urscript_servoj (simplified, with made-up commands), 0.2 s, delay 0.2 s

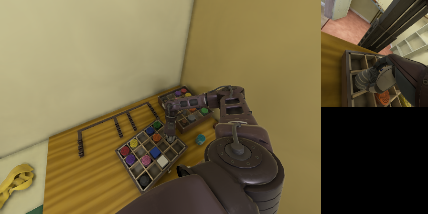R joints 57 61 -93 98 -75 72 62, 316 -237 931, 4 2 -100, -83 56 -2, 38, tips 13 13 105, 20 63 105, 5 63 105, -8 34 54, -18 33 49. Torso joints 828. Base. Camera 115 -43 1548, 54 -32 -78, -52 -85 0
servoj([0.9965, 1.0617, -1.6307, 1.7128, -1.3133, 1.2601, 1.0837])
rq_move(136)
set_thumb([0.013, 0.013, 0.105])
set_index([0.020, 0.063, 0.105])
set_middle([0.005, 0.063, 0.105])
set_ring([-0.008, 0.034, 0.054])
set_little([-0.018, 0.033, 0.049])
set_torso([0.828])
set_base([0.000, 0.000, 0.0000])

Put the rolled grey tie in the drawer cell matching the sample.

servoj([0.9268, 0.9904, -1.6542, 1.5845, -1.3246, 1.1926, 1.0050])
rq_move(142)
set_thumb([0.013, 0.015, 0.104])
set_ring([-0.008, 0.034, 0.055])
set_base([0.000, 0.000, 0.0001])
